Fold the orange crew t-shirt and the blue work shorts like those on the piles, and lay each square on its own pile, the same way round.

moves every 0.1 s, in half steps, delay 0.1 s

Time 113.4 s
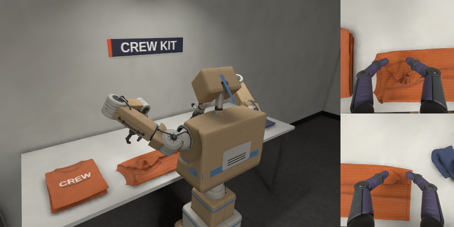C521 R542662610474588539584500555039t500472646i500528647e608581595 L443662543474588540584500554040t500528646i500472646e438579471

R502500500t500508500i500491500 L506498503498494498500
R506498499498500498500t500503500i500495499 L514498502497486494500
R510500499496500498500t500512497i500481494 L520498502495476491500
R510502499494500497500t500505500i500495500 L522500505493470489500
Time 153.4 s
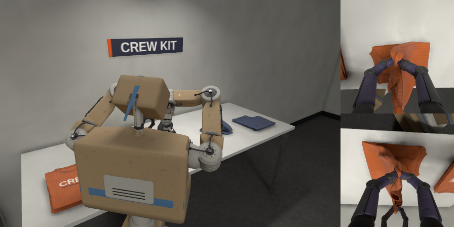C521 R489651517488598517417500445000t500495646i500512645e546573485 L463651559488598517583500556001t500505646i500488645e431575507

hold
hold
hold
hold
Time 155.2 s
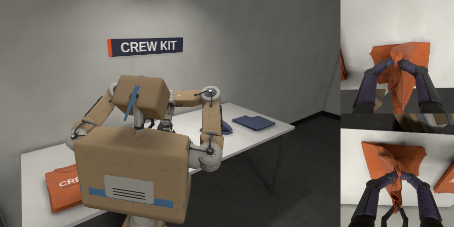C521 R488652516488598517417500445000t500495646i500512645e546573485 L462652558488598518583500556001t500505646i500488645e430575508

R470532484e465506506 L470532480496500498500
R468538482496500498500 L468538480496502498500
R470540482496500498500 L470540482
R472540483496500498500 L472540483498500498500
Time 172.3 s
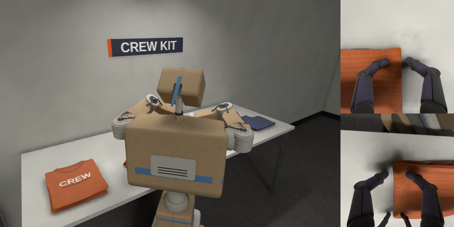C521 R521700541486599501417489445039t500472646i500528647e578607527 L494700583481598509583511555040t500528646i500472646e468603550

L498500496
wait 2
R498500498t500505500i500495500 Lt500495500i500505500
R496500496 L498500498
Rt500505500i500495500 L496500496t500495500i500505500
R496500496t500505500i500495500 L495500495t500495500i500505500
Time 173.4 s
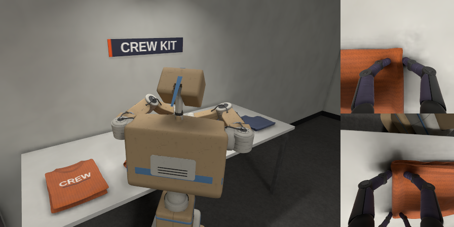C521 R520700541486599501417489445024t500481646i500522646e577607527 L492700582481598509583511555025t500519646i500478646e467603551

R497502494t500505500i500496500 L496502496t500495500i500505500
R497502494t500505500i500501500 L495502495t500494500i500499500
R495500493t500505500 L495500493t500494500
R495500495t500506500 L495500493t500494499
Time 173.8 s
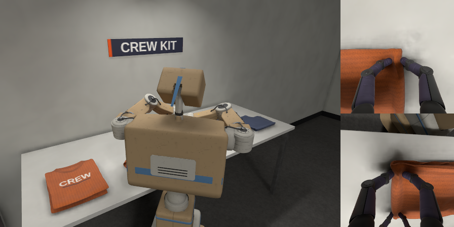C521 R519700540486599502417489445016t500486646i500519646e576608527 L492700582481598509583511555017t500514647i500481646e466603551

R495500495t500506500 L495500495t500493499
R496502496t500507500i500501501 Lt500493499
Rt500507499i500501501 L496502496i500499500
Rt500508499 Lt500494500
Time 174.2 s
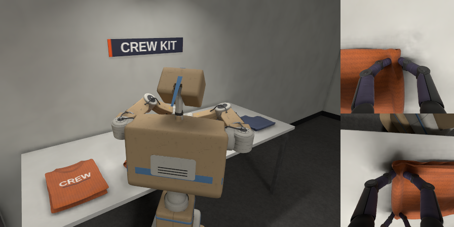C521 R519700540486599502417489445014t500491647i500521646e575608527 L491700581481598509583511555013t500509646i500479646e465602551

R498500496t500504498i500499500 L498500496t500494500
Rt500514493i500481494 Lt500495499i500499501
Rt500523485i500466484 Lt500487493i500517495
Rt500528481i500460477 L498502498t500478486i500533486
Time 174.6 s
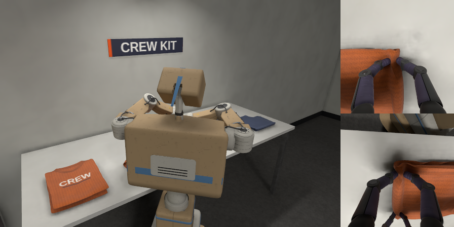C521 R518700540486599502417489445009t500495646i500521646e575608527 L491700581481598509583511555012t500505648i500477646e465602551

Rt500526483i500463479 Lt500473481i500541478
hold
R500502498t500524484 Li500537480
hold
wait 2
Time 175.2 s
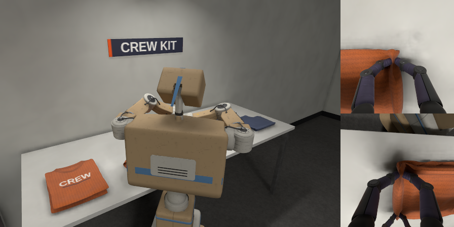C521 R518700540486599502417489445002t500498644i500517645e575608527 L491700581481598509583511555003t500501645i500482644e465602551

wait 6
R500492496 L498492496
R498482496 L499480494502500498500
R496468496500502498500 L497466494
R496458496502502498500 L497456494502502498500i500536481
R497454494 L496452496500502498500
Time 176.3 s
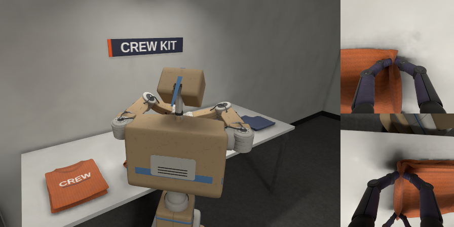C521 R518697539487599502417490446002t500498644i500517645e575606527 L491697581482598510583510555003t500501645i500482644e463600551

R496452496502500498500 L497450494500500498500
R496452496502500498500 L495452495500500498500
R496452496 L495450493
R496452496504500500500 L495452493502500498500
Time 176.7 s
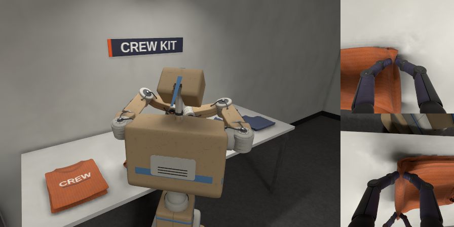C521 R517688539487599503416491446002t500498644i500517645e575600527 L490688580484598510584508554003t500501645i500482644e459593551

R497454494504500500500 L497452494
R497454494504500500500 L496452496
R495452495504500498500 L495452495502500500500
R495452495504500498500e495456487 L497454494
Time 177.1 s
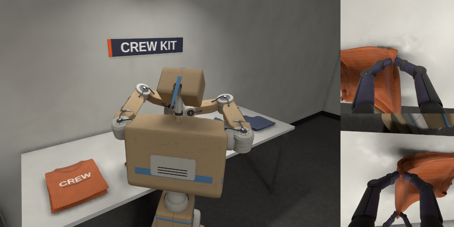C521 R516679538487599506416492446002t500498644i500517645e576594525 L489678580484598512584507554003t500501645i500482644e456586550

R495452493504500500500e496446483 L495452493502500498500
R497452494504500500500 L495452493502500498500e494464485
R497452494504500500500 L495452493e498458480
R497452494504500500500 L497452494502500500500
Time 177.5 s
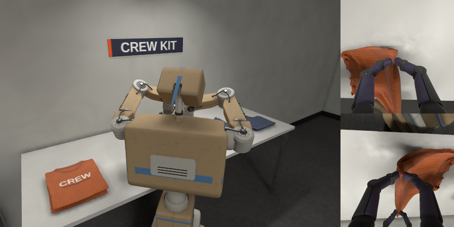C521 R515669538487599509416494445002t500498644i500517645e575584522 L488669579486598513584505555003t500501645i500482644e453579548

R495452493504500500500 L497452494504500500500
R496456496504500500500 L495456493
R495462495504500500500 L495460493502500498500
R496468496e497476488 L496468496
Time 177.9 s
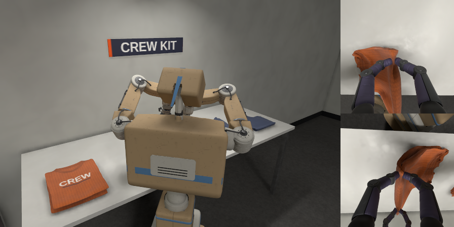C521 R514660537487598512416496445002t500498644i500517645e575579520 L487660578486598515584504554003t500501645i500482644e452573544

R498478496502500498500e495476487 L498476496e501484490
R500488496 Le507488491
R500494496
L500498498
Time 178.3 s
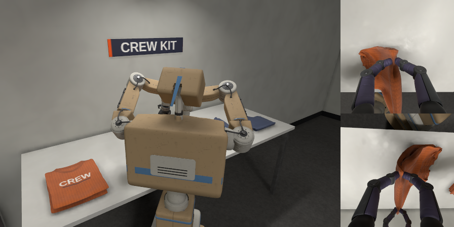C521 R514656537488598514416497445002t500498644i500517645e574574518 L486656578486598516584503555003t500501645i500482644e451569542

hold
hold
hold
R500494496 L500492496
R502482498e505500507 L500482498e501498506
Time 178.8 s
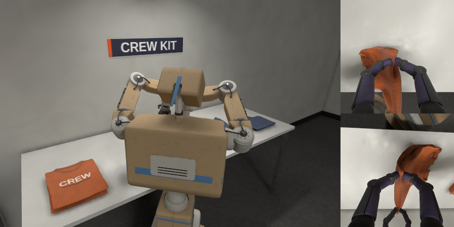C521 R514656537488598513416497445002t500498644i500517645e574574518 L486656578486598516584503555003t500501645i500482644e451569542

R502468498e505494511 L500468498e499488510
R500454498e505482511 L502454498e499476510
R500444496e501472506 L500444496e499468506
R500446496e502470504 L500446496e501468506
